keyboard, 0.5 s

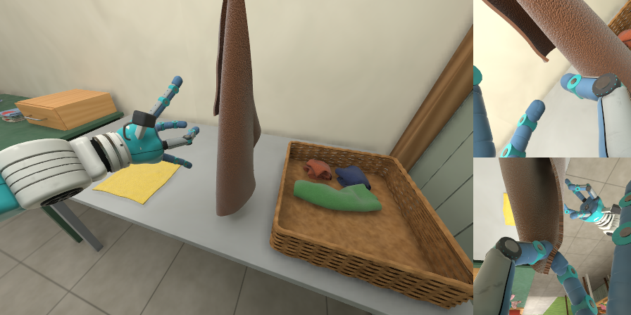R -1 -106 375, -34 94 -2, -73 -27 -62, 0, tips 0 -8 120, 83 0 119, 0 3 117, -75 0 122. L -104 157 328, 64 7 77, 77 0 -64, 26, tips 0 20 123, 93 0 112, 0 -19 123, -93 0 111. Base. Head 3 35. Camera 501, 0 58 81, 100 0 0

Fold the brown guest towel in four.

L> d18 r7 w36 i4 e13 l4 middle 0 -1 0
